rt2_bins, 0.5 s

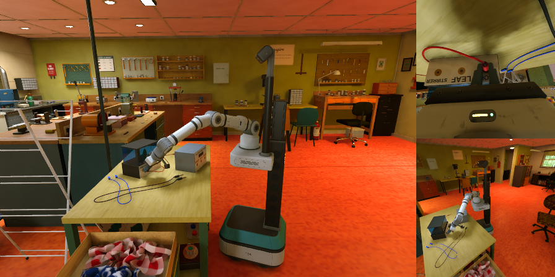R 556 636 53, 66 -9 -75, 13 99 -1, 12. Base. Camera -207 1676 569, 33 -91 -26, -94 -34 -1

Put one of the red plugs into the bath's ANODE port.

0 126 128 129 128 130 128 255 128 128 128
